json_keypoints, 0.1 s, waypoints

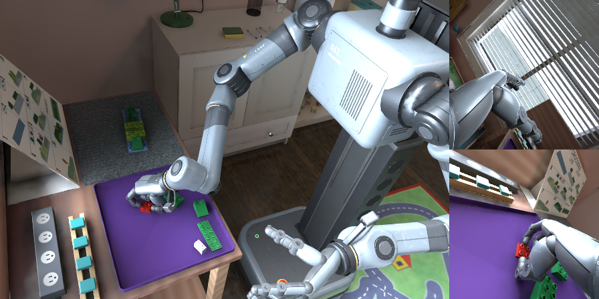R 628 -70 2, 5 -4 -100, 73 -68 6, 15, tips 18 24 108, 26 66 109, 6 44 72, -13 40 64. L 498 320 296, 78 -62 3, -62 -78 8, 96, tips 17 13 122, 29 -106 123, 6 -107 125, -18 -107 121. Base. Camera 731 543 849, -34 -63 -70, -92 38 10
{"right": {"points": [622.3, -65.3, 121.9, 615.1, -57.8, 1.1, 640.4, -81.4, 3.1], "thumb": [17.6, 23.9, 107.5], "index": [25.7, 66.1, 109.0], "middle": [5.6, 44.1, 71.7], "ring": [-13.2, 40.3, 63.5]}, "left": {"points": [403.8, 394.7, 293.3, 461.8, 274.9, 300.9, 533.8, 365.4, 291.7], "thumb": [16.8, 12.6, 122.0], "index": [29.1, -106.0, 123.5], "middle": [5.6, -106.9, 124.6], "ring": [-18.0, -107.0, 121.0]}, "base": [0.0, 0.0, 0.000]}

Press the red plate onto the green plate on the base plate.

{"right": {"points": [622.7, -66.9, 121.0, 620.8, -63.3, 0.6, 635.6, -76.8, 1.7], "thumb": [17.3, 25.9, 107.3], "index": [24.7, 61.5, 107.8], "middle": [5.6, 44.1, 69.3], "ring": [-13.2, 40.3, 61.1]}, "left": {"points": [404.3, 395.5, 293.4, 461.2, 275.1, 300.1, 534.1, 365.0, 291.8]}, "base": [0.0, 0.0, 0.001]}
